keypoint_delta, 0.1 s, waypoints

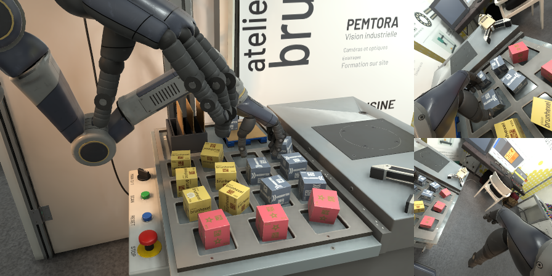R -48 117 286, 0 100 0, 100 0 -4, 96, tips 15 -12 123, 21 106 124, 4 106 125, -13 107 122, -28 104 102. L 115 367 662, 0 100 0, -99 0 -11, 58, tips 15 -11 124, 21 -83 125, 4 -83 125, -13 -83 122, -28 -85 110. Base. Camera 1157, -1 44 90, 100 2 0

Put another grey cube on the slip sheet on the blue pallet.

R500500501501500499501500499 L501503496496500500505499501t500500500i500500500m500500500r500501500l500500500 B499500500
